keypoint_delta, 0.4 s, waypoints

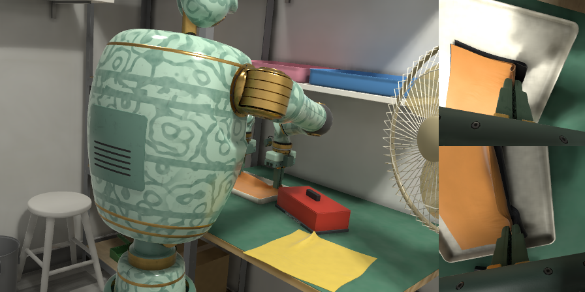R 243 479 1562, -1 100 1, 74 0 68, 3. L 116 480 1699, 1 100 0, 74 0 67, 2. Base. Camera 519, 2 22 97, 100 -8 0

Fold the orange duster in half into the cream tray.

R502504501497500498503500504 L503504502497500497503500503
